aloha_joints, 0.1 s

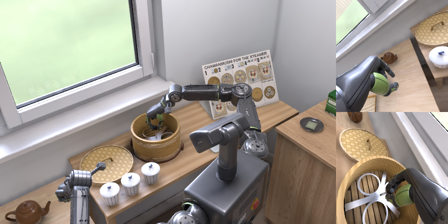R joints 108 52 -105 90 96 -52 9, 571 -231 126, 0 0 -100, 87 50 0, 13, tips 15 32 125, 25 59 126, 7 60 125, -10 43 56, -22 42 51. L joints 115 75 -93 115 81 -77 41, 460 329 191, 0 0 -100, -100 1 0, 7, tips 15 -31 124, 15 -62 126, 7 -44 74, -10 -40 66, -21 -39 59. Torso joints 309. Base. Camera -427 759 1263, 54 -59 -60, -76 -65 -5
[2.002, 1.305, -1.630, 2.013, 1.407, -1.352, 0.723, 0.08, 0.015, -0.031, 0.124, 0.015, -0.062, 0.126, 0.007, -0.044, 0.074, -0.010, -0.040, 0.066, -0.021, -0.039, 0.059, 1.889, 0.908, -1.837, 1.579, 1.680, -0.916, 0.149, 0.13, 0.015, 0.032, 0.125, 0.025, 0.059, 0.126, 0.007, 0.060, 0.125, -0.010, 0.043, 0.056, -0.022, 0.042, 0.051, 0.309, 0.000, 0.000, 0.000]

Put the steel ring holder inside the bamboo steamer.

[2.002, 1.305, -1.629, 2.013, 1.407, -1.352, 0.723, 0.07, 0.015, -0.031, 0.124, 0.015, -0.062, 0.125, 0.007, -0.044, 0.074, -0.010, -0.040, 0.065, -0.022, -0.039, 0.059, 1.887, 0.909, -1.838, 1.581, 1.678, -0.914, 0.151, 0.33, 0.015, 0.021, 0.125, 0.026, 0.073, 0.126, 0.007, 0.073, 0.125, -0.010, 0.041, 0.059, -0.022, 0.041, 0.053, 0.309, 0.000, 0.000, 0.000]
